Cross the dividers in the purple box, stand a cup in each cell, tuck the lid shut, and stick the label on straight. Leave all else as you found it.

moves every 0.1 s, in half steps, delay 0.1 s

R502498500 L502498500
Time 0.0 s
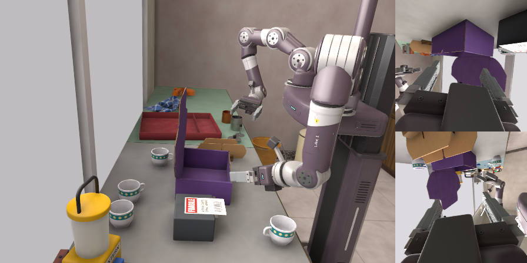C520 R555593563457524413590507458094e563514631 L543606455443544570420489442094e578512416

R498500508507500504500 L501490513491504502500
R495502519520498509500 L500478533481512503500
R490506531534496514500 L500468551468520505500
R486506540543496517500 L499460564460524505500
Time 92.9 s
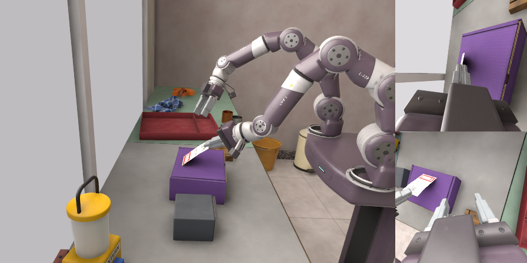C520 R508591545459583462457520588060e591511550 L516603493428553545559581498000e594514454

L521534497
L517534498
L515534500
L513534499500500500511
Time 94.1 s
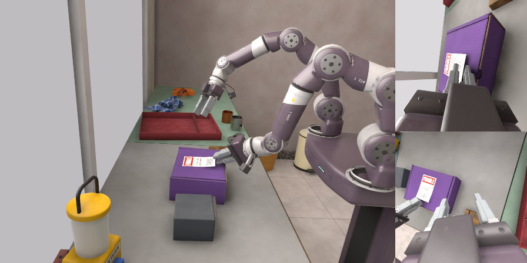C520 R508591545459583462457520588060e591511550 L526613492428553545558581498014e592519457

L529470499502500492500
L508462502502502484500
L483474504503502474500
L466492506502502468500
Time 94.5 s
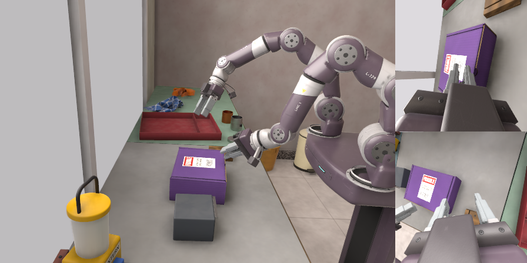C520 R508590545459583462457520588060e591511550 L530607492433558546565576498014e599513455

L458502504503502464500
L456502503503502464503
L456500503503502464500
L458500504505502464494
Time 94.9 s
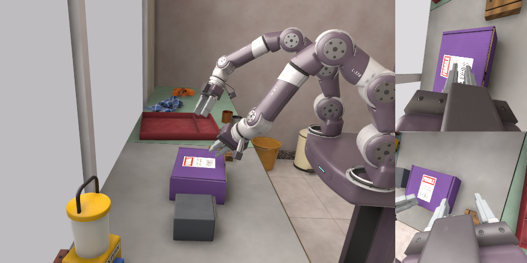C520 R508591545459583462457519588060e591511550 L521608494451573548583556498017e591510454

L460500504505502464500
L458498502503502464500
L460498502503502466500
L461500500503502464500
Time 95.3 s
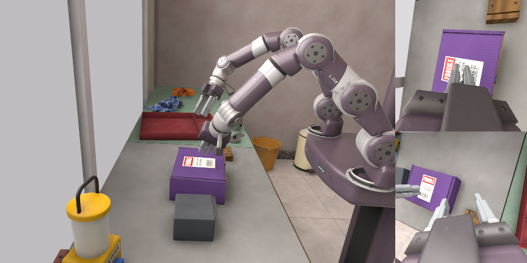C520 R508590545459583462457519588060e591511550 L511608495473582551595532498011e579513454

L460500502503502464500
L461502500503500466503
L471518499503500474500
L485532500502500486495
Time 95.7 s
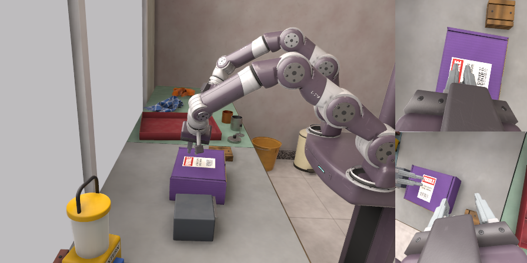C520 R508590545459583462457519588060e591511550 L503608495493585553600509498014e567526454

L496524501501500494500
hold
hold
hold
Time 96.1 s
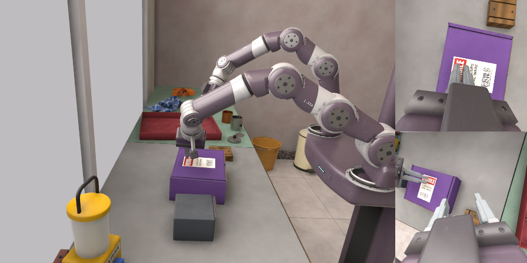C520 R508590545459583462457520588060e591511550 L501613495500585553600502497009e562533454

hold
hold
L502514500
L502528500
L502522499
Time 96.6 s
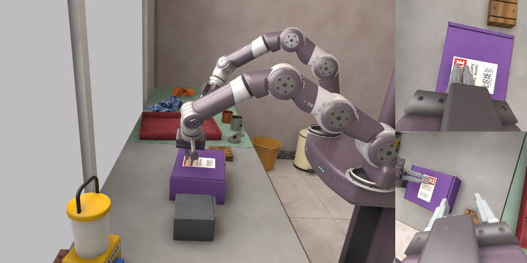C520 R508590545459583462457520588060e591511550 L501614495499585553600502498009e562534454

L500504498
L500488498
L507474498
L540476498
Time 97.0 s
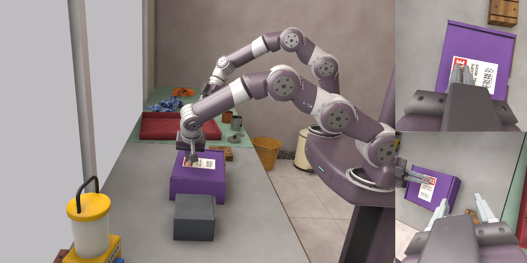C520 R508591545459583462457520588060e591511550 L501616495500585553600502498009e562535454

L569492497
L554512497
L521526499
L502522499
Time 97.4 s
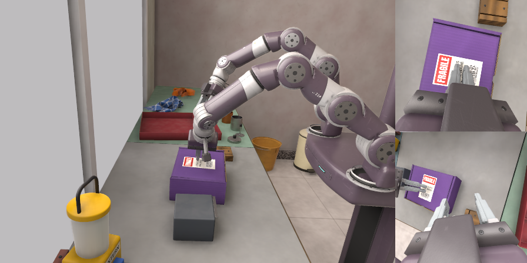C520 R508590545459583462457520588060e591511550 L511615495499585553600503498009e567526454

L500506500
L502488499
L509474498
L538476497
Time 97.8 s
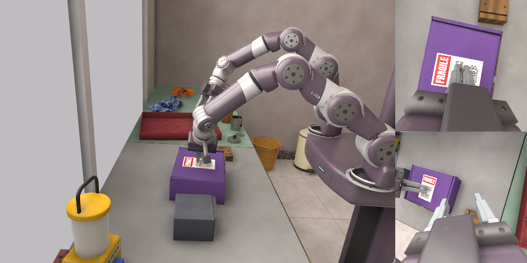C520 R508591545459583462457520588060e591511550 L511615495499585553600502498009e567527454

L567492496
L554514497
L521528499
L502524499
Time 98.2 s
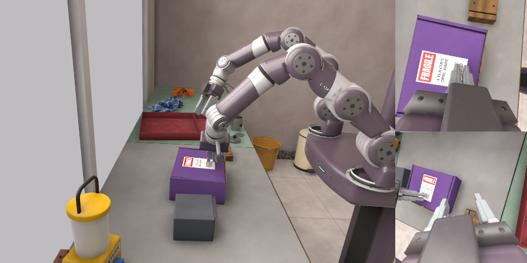C520 R508590545459583462457520588060e591511550 L521616495499585553600503498009e572520454

L500506498
L502488499
L502468499
L501448496
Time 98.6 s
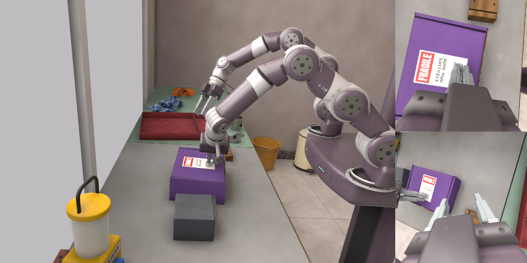C520 R508591545459583462457520588060e591511550 L521616495499585553600502498009e571521454

L503438488500500500514
L508442459
L512450427500500500514
L515460407
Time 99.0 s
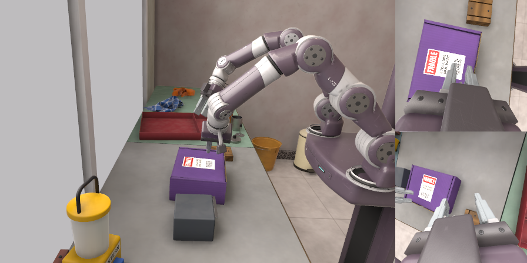C520 R508590545459583462457520588060e591511550 L521605491499585553600502498023e576514451

L517466399500502500514
L517468399
L516470403498500500509
L513474415
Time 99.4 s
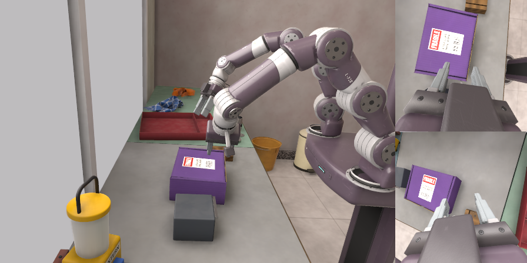C520 R508590545459583462457520588060e591511550 L525596468499584554600503497060e582509441

L511480433
L507488463
L503496486
hold
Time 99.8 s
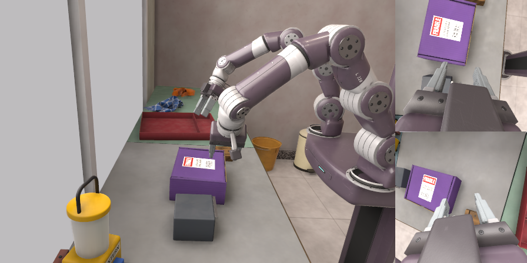C520 R508590545459583462457520588060e591511550 L526593456499585553600503498060e585507435

hold
hold
hold
hold
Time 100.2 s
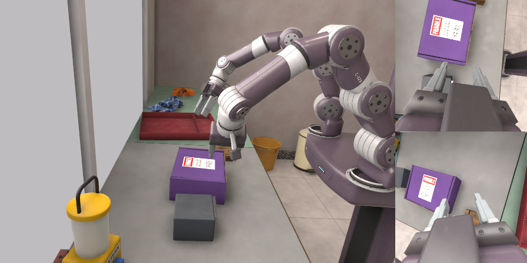C520 R508590545459583462457520588060e591511550 L526593456499585553600503497060e585507434

hold
hold
L502498500
hold
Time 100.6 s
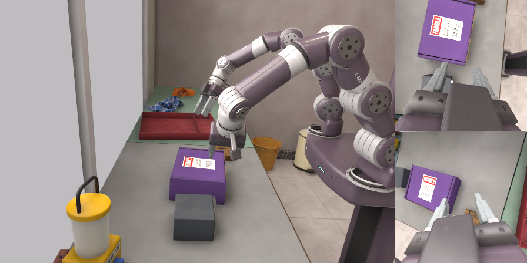C520 R508590545459583462457520588060e591511550 L526593456499585553600502497060e585507434

done
